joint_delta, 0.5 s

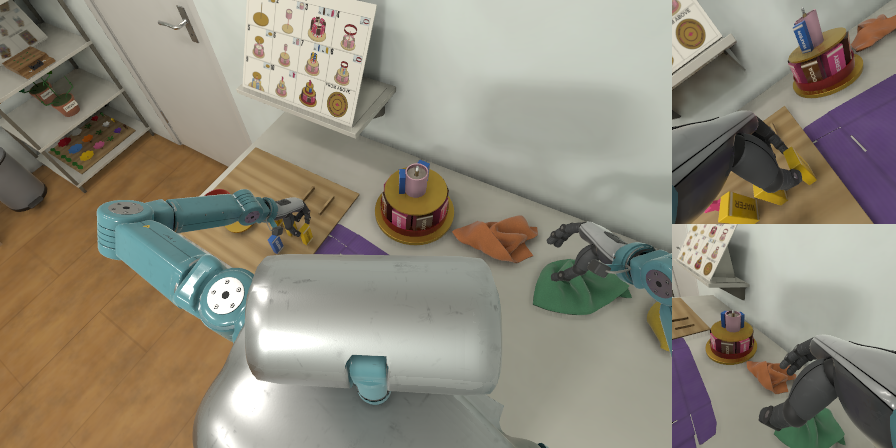R joints 51 43 -31 115 68 -80 38, 481 -147 293, -14 40 -90, 94 33 0, 63, tips 15 8 124, 21 85 125, 4 86 125. L joints 100 94 -132 107 69 -16 27, 382 454 81, 0 -18 -98, -100 1 0, 16, tips 15 -26 125, 15 -70 126, 6 -44 74. Torso joints 340. Base. Camera -7 -57 990, 41 39 -83, 55 -83 -12

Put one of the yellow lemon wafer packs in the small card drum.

R500500500500500500500501t500500500i500500500m500500500 L504509513508513483485484t501489497i502511497m500500496 B500500500
